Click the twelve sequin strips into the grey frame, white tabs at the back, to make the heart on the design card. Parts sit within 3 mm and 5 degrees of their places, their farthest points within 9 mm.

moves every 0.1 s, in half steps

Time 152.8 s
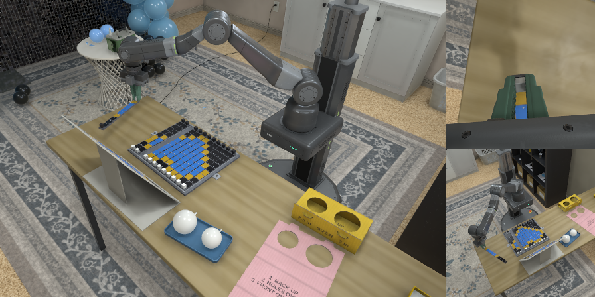C540 R412695566497600492595500470011e500609554

R512500460498460500500
R512502460500462500500
R512502458500462500500
R512500458500462500500
R512500458500462500500
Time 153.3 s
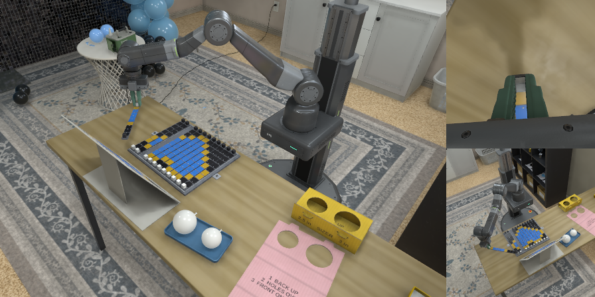C540 R414695555501600492600500506011e501607548

R512500460500462500500
R512500460498462500500
R512500460498462500500
R514502460500460500500
R514502458500460500500
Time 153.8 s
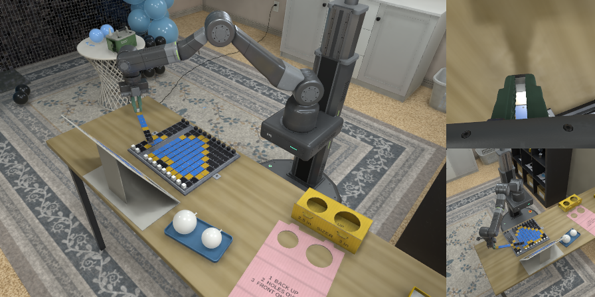C540 R417696544504600492591500541011e502606543

R512500458500462500500
R512500460500462500500
R512502460500462500500
R512502460498462500500
R512502460498462500500
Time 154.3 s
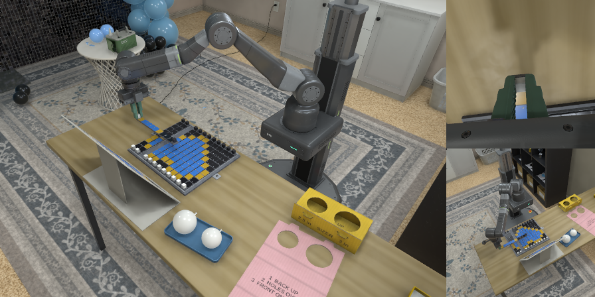C540 R420696533506600494571500571011e503606537

R512500460500462500500
R512500460500462500500
R512500460500460500500
R512502460500460500500
R512502458500462500500
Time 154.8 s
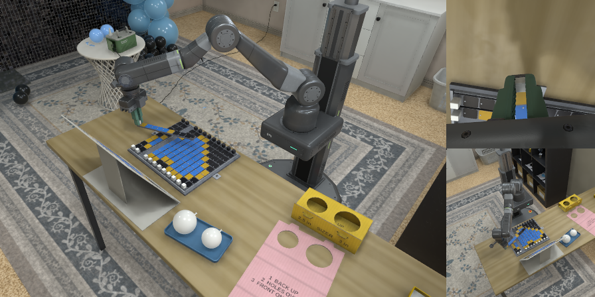C540 R423696523508600497541500591011e505606530

R512502460500462500500
R512500460500462500500
R512500460498462500500
R512500460498462500500
R512502460500462500500
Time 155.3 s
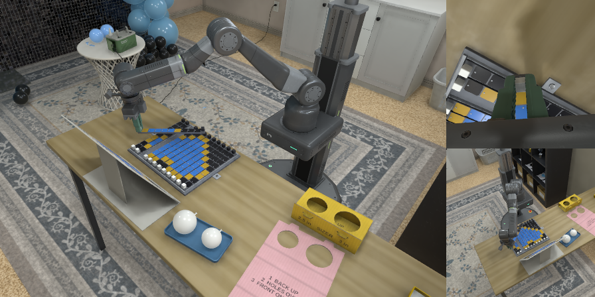C540 R425696512509600499506500600011e506606524

R512502460500460500500
R510500460500460500500
R510500460500462500500
R512502460500462500500
R512502460500462500500
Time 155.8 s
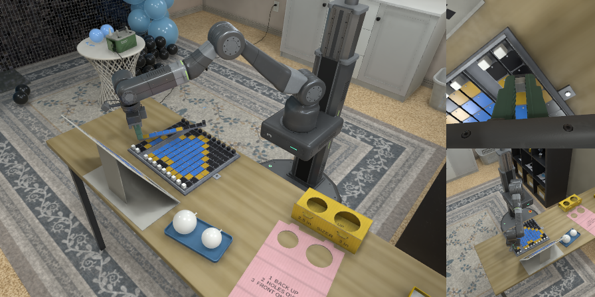C540 R428697501509600503470500595011e508607518

R512500460500462500500
R512500460500462500500
R512500460500462500500
R510500460500462500500
R510500462500464500500
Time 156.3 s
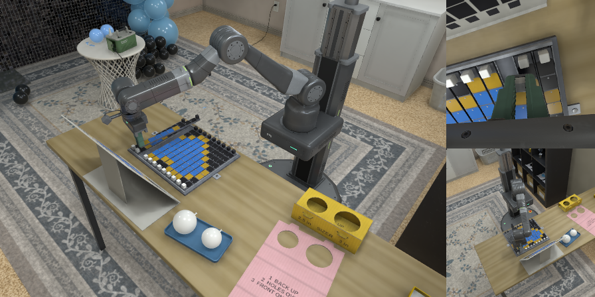C540 R430697490507600506439500579011e510608512

R510502468500468500500
R508502476500476500500
R504500486500486500500
R504500494500494500500
R504500498
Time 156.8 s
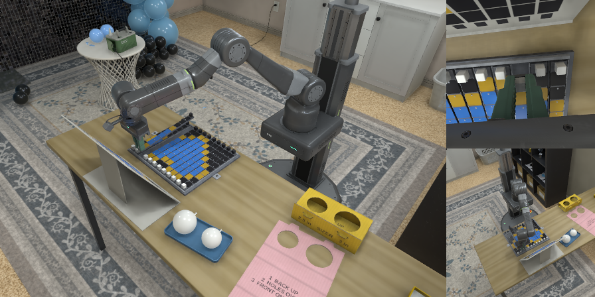C540 R431697486506600507427500568011e511609509

hold
hold
R502512500496500504500
R504524502494500506500
R504528502494500506500
R502526502
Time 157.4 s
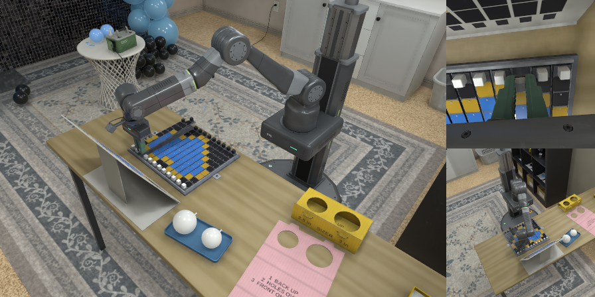C540 R432701486503600503427500568011e511607509

R502520502
R502514500500500502500
R500508498
R500504496498500502500
R500504498496500502500
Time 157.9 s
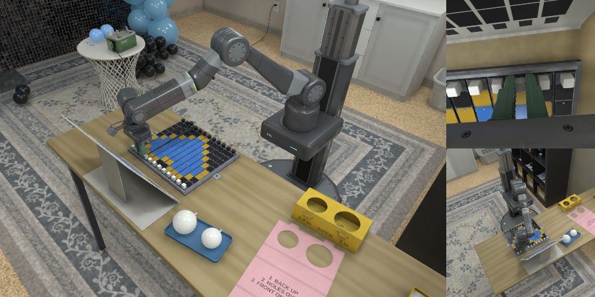C540 R431704486502600502427500568011e511608509

R502502500496500504510
R504500502498500504506
hold
R502500500
hold
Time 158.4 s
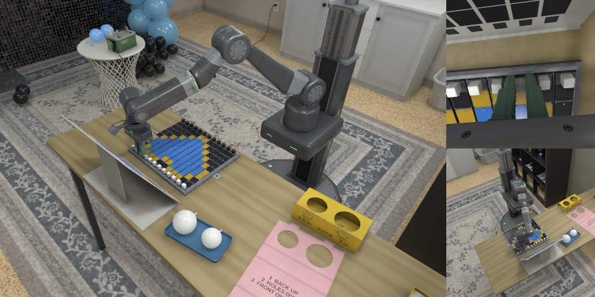C540 R431705486500600500427499568011e512607510

hold
hold
hold
hold
hold
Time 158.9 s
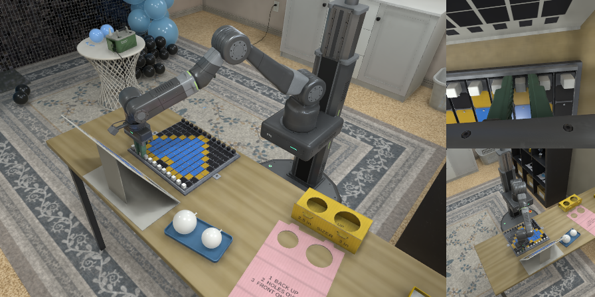C540 R431705486500600500427500568017e512607510

hold
hold
hold
R514494512
R526488526
